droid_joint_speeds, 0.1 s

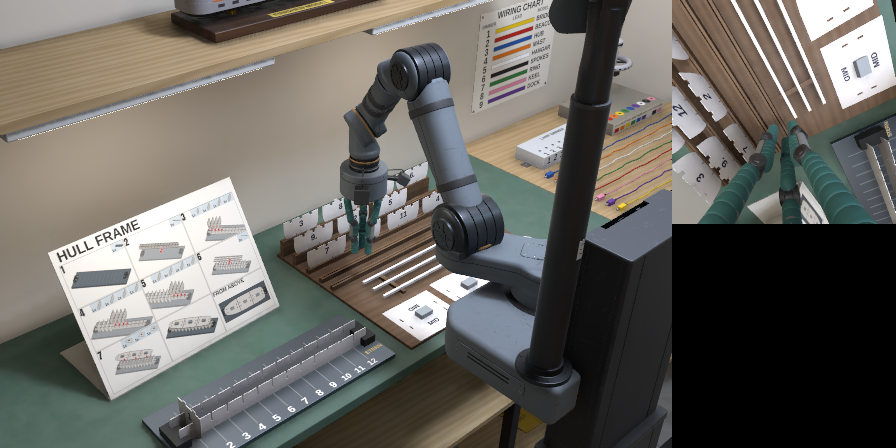R joints -28 36 27 116 -11 42 -124, 524 26 101, 0 1 -100, -97 -25 0, 18. Torso joints 808. Base. Camera -616 1095 1125, 64 -56 -53, -65 -76 1

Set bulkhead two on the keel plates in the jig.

[0.42, -0.17, 0.40, -0.82, -0.14, 0.50, 0.18, 0.86, 0.000, 0.000, 0.000, 0.00]
